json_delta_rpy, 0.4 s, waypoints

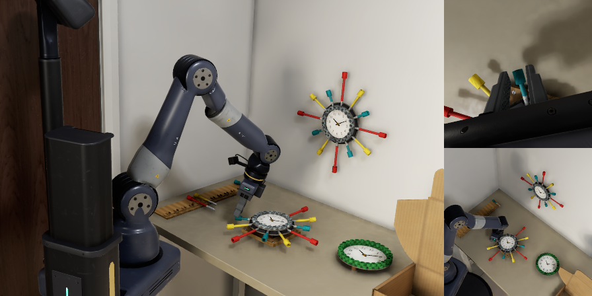R 373 -187 859, -5 33 -94, 99 14 -1, 24. Camera -1163 -767 1607, 88 37 -31, 40 -92 4

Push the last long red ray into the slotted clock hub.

{"arm": {"position": {"x": 22.4, "y": 44.4, "z": 32.2}, "rotation": {"roll": -0.4, "pitch": -0.2, "yaw": -6.0}}}
